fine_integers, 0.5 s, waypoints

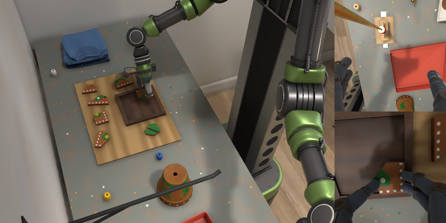R 349 -189 45, 0 -2 -100, -11 -99 2, 38, tips 0 -27 144, 12 28 147, -12 27 147. L 415 632 258, 1 -1 -100, 96 -27 2, 126, tips 0 75 145, 12 -74 147, -12 -74 147. Base. Camera 756 754 1164, -30 -56 -77, -88 47 0
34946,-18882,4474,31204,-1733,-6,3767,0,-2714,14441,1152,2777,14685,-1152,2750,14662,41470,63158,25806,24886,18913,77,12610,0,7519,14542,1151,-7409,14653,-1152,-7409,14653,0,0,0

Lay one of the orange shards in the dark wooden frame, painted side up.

34795,-19018,4245,31204,-1711,-15,2267,0,-2369,14342,1151,2471,14538,-1151,2445,14511,41443,63145,25825,24885,18913,81,12610,0,7519,14542,1152,-7410,14652,-1151,-7410,14652,11,4,0
